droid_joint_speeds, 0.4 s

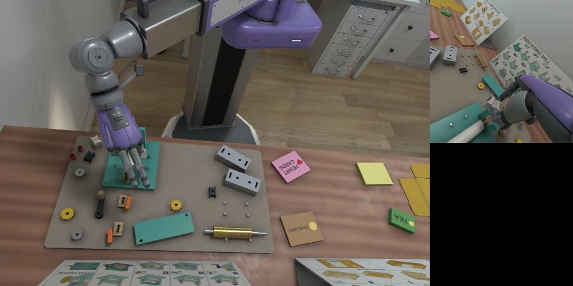R joints 56 87 143 36 -81 -77, 494 -455 167, -4 5 -100, 95 32 -2, 56, tips 20 36 122, 21 63 123, 4 150 97, -18 141 93, -17 29 64. Torso joints 697. Base. Camera 885 -458 766, -52 28 -81, 23 96 18

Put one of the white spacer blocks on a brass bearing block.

[0.29, -0.01, -0.183, -0.13, 0.33, 0.71, 0.56, 0.000, 0.000, 0.000, 0.000, 0.000, 0.000, 0.000, 0.000, 0.000, 0.000, 0.000, 0.000, 0.000, 0.000, 0.000, 0.000, 0.000, 0.000, 0.000]
